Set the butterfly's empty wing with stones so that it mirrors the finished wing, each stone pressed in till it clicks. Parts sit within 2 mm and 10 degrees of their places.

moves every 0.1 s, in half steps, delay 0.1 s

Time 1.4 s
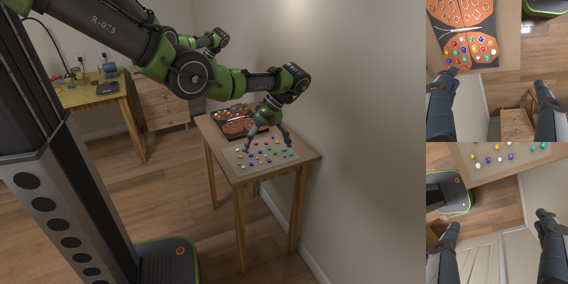C535 R529630421500600500599500513126t500425646i512574647m488574647e474547383 L478630564500600500401500487126t500575645i512426647m488426647e439556503

R497498496 L497498496
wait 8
R497500496 L502496496t500499500i500501500m500501500
R497508492502502496500 L514492489499508497500t500491500i500509500m500509500
R497520485502504496500 L532488481498516495500t500488500i500512500m500512500
R489536469504508497500 L559484465497530492500t500489500i500511500m500511500
R481546454502510501500 L577478452498540490500t500489500i500511500m500511500
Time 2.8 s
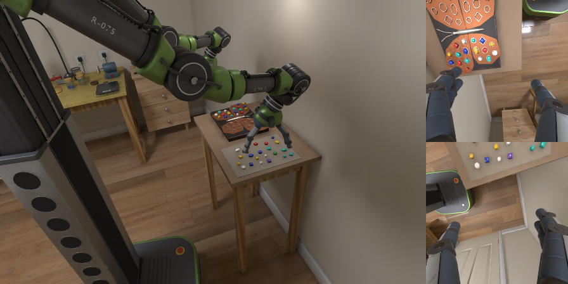C535 R529632420501600500599499512126t500425646i512574647m488574647e473549381 L482629562502600499400501492112t500565646i512436647m488436647e441556501

R477552445501510503500 L589476442497546489500t500489500i500511500m500511500
R475552444501512503500 L590472436497548489500t500489500i500511500m500511500
R474552446502512501500 L589472433497548489500t500489500i500511500m500511500
R472552445502512501500 L586472430497550489500t500489497i500511496m500511496
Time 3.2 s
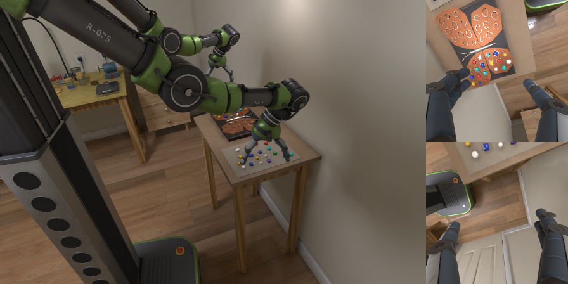C535 R525641412500600501600500506126t500425646i512574647m488574647e470554376 L497625553507600496402507518086t500552646i512449647m488449647e445556496

R470550444501512503500 L582472425496550491500t500489492i500511491m500511491
R469548443501512503500 L578472423496550491500t500488486i500513485m500513485
R467546442499512502500 L575472422497550492500t500488487i500512488m500512488
R465544441498512504500 L572470418497550494500t500489491i500511492m500511492
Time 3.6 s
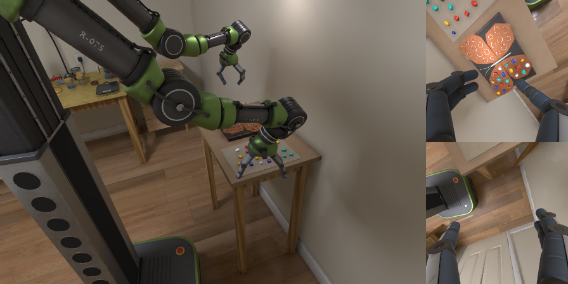C535 R521648404499600502600501500126t500425646i512574647m488574647e467557372 L509622543510599492410512542058t500539638i512464638m488464638e448557491

R463542440500514504500 L567470415498548495500t500489496i500510497m500510497
R461540441500514504500 L563470413498548495500t500491499i500512499m500512499
R458538442500514504500 L560470411498550495500t500497498i500502499m500502499
R458536442499512506500 L556470410498550495500t500488494i500508497m500508497
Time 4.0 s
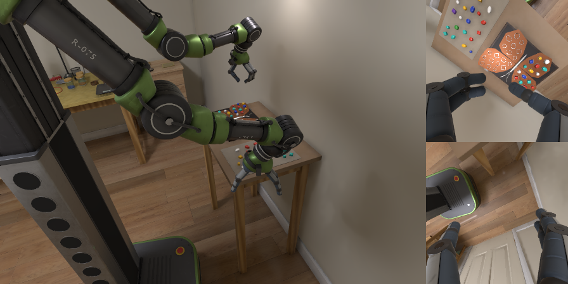C535 R515657394496600502600504491126t500425646i512574647m488574647e461563365 L522617527510599488428516567028t500524630i512479630m488479630e451557483

R453536442499512506500 L552468408498550495500t500495500i500504500m500504500
R454534445499512506500 L549468406500550496500
R450532445498514508500 L546468407500550496500t500499500i500502500m500502500
R450528445498514508500 L543468405502550496500t500487493i500510496m500510496
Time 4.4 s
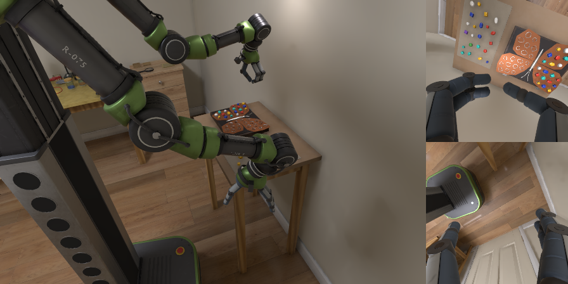C535 R508663384493600502598507484126t500425646i512574647m488574647e455566361 L531612512508598485451517585019t500519629i512483630m488483630e453558477

R447528446500514509500 L538468405502550496500t500496499i500503499m500503499
R444526446500514509500 L535468403502550496500t500493497i500506498m500506498
R444524448500514509500 L530468403502550496500t500507505i500495503m500495503
R443522450497514510500 L527468404504550497500
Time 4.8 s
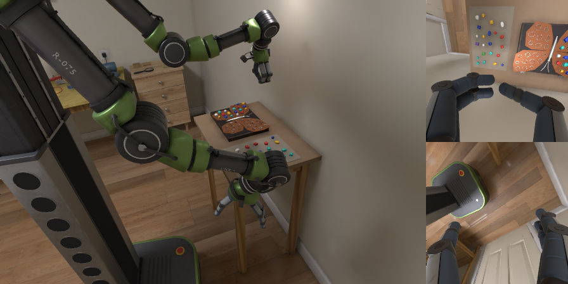C535 R499668375488599502596513476126t500425646i512574647m488574647e450569356 L538607496505599484478517596005t500511625i512489628m488489628e454558470

R441522449497514510500 L523468404504550497500
R442520452497514510500 L521468403505550498500
R437518452499514511500 L517466403505548498500
R436516453499514511500 L515466402505548498500
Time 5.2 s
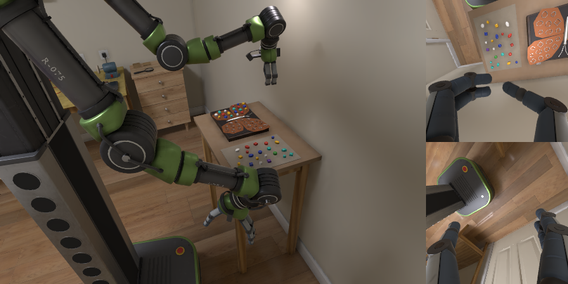C535 R490671367482598502593518468126t500425646i512574647m488574647e444571353 L542602480502599485506514599017t500518629i512484631m488484631e455559463

R435516455499514511500 L512466403506548497500
R434514457499514511500 L508466403506550497500
R434514459497516510500 L505466403508550497500
R431514460497516510500 L502466404508550497500
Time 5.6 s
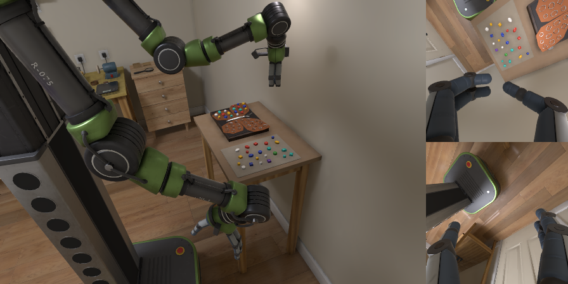C535 R480674361477597504589523461126t500425646i512574647m488574647e439573351 L544597466500599489530511595017t500518629i512483631m488483631e454559458

R433512460498516508500 L500464405511548497500
R432512462498514508500 L496464408509548496500
R436512467497512505500 L494468416509544496500
R445510471495510504500 L493472427508538497500
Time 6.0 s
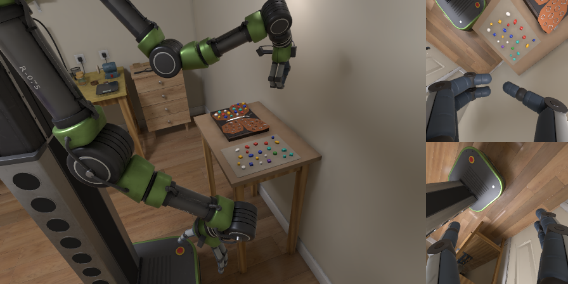C535 R468676353472596505583527452126t500425646i512574647m488574647e429574349 L544590448499600495559504581017t500518629i512483631m488483631e453560450

R456508480496508503500 L493478444508530497500
R470506484496506503500 L495482461505520498500
R482504491 L498490478503512499500
hold
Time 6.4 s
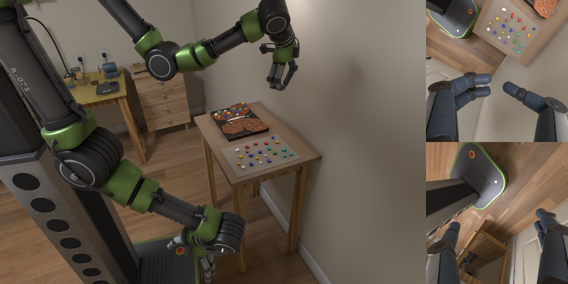C535 R461678349470595505581528448126t500425646i512574647m488574647e425575349 L544587439500600500571500570017t500518629i512483631m488483631e452560447

hold
R497498501 L497498501
hold
hold
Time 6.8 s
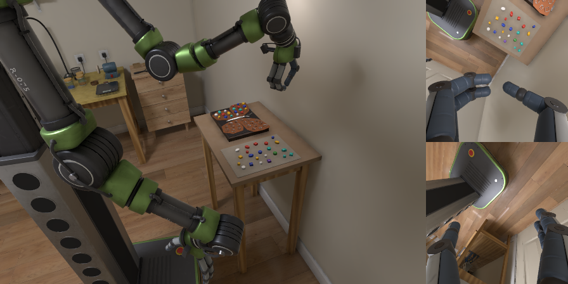C535 R460678349470595504580528447126t500425646i512574647m488574647e425575349 L544587438500600500573500569017t500518629i512483631m488483631e452559446

hold
L496498503
R496498503 L495498504
hold
L495498502
R497498501
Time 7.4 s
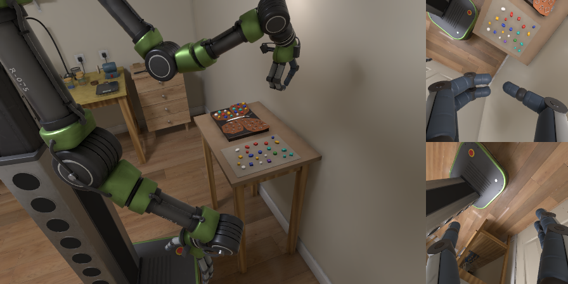C535 R460678349470595504580528447126t500425646i512574647m488574647e425575349 L543587439500600500572500569017t500518629i512483631m488483631e452560447

hold
L497498501
hold
B500503500
B501513500
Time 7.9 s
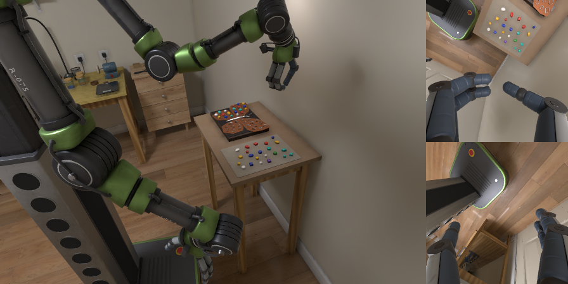C535 R460678349470595504580528447126t500425646i512574647m488574647e425575349 L543586439500600500572500569017t500518629i512483631m488483631e451560447

B503527500
B504541500
B505552499
B506559499
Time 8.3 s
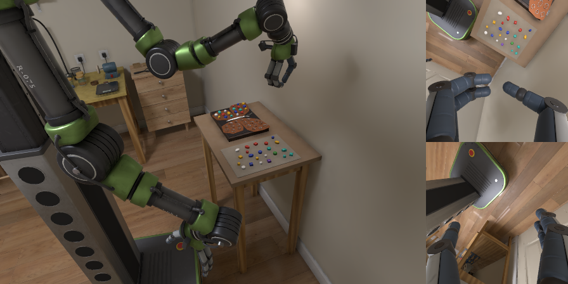C535 R460678358470595505580528448126t500425646i512574647m488574647e424575358 L543586447500600501573500569017t500518629i512483631m488483631e451560457

B506562500
B506561500
B505556500
B505548499
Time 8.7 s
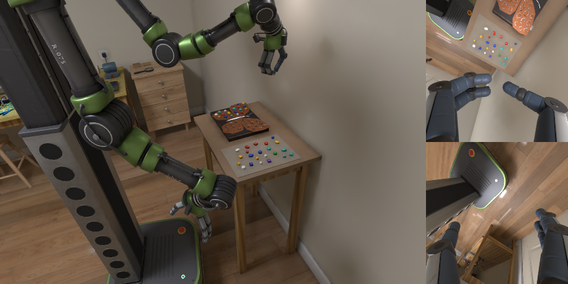C535 R459678388470595504580528447126t500425646i512574647m488574647e423575390 L542587478500600500573500569017t500518629i512483631m488483631e450560488

B504536500
B502523500
hold
hold
